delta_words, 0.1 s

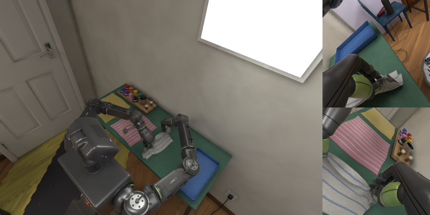R 74 1003 740, -1 100 0, -74 -1 67, 0, tips 18 46 122, 23 57 127, 4 52 125, -13 47 122, -28 49 109. L -46 1003 612, 1 100 0, -75 1 66, 0, tips 18 -45 122, 21 -60 128, 4 -53 124, -13 -48 122, -27 -49 109. Base. Camera 1076, 3 72 69, 100 -5 0

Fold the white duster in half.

R left 7 down 8 away 7 tipaway 0t499513495i497481493m500496498r500500500l500500500 L left 8 down 8 away 7 tipaway 0t500487494i500519493m501502498r500499500l500500500
